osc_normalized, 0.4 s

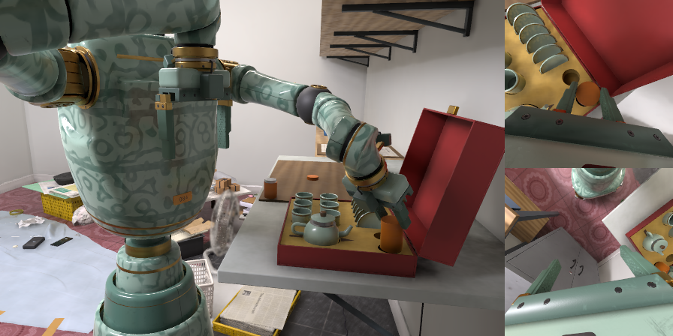R 383 -156 260, 0 0 -100, 0 100 0, 110. L 615 137 105, 19 61 -77, 96 -29 1, 41. Base. Camera 823 -562 362, -61 76 -23, 78 63 1

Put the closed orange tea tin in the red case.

[-0.002, -0.001, 0.001, 0.000, 0.000, 0.000, -1.00, 0.001, -0.003, -0.115, 0.000, 0.000, 0.000, 0.43, 0.000, -0.002, -0.001]
